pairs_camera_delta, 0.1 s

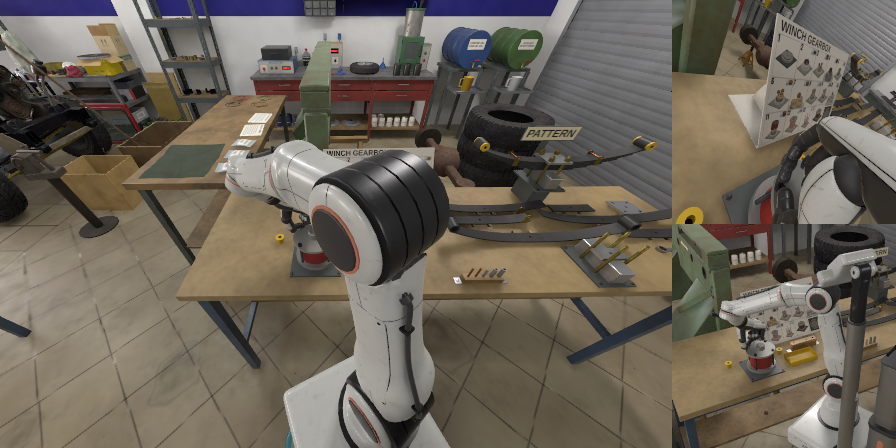R -108 11 776, -1 72 69, 83 -38 41, 0, tips 21 53 154, 30 79 157, 9 64 89, -14 61 80, -31 59 72. Base. Camera 650, 0 -73 -69

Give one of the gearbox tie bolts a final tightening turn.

position x=-2 y=+2 z=+2 rotation rx=-0.6 ry=+6.6 rz=+6.1 thumb thumb_x=+9 thumb_y=+18 thumb_z=-10 index index_x=-1 index_y=-17 index_z=-10 middle middle_x=+0 middle_y=+0 middle_z=+0 ring ring_x=+0 ring_y=+0 ring_z=+0 little little_x=+1 little_y=+0 little_z=+1 | base forward=+0 left=+0 turn_left=+0.0
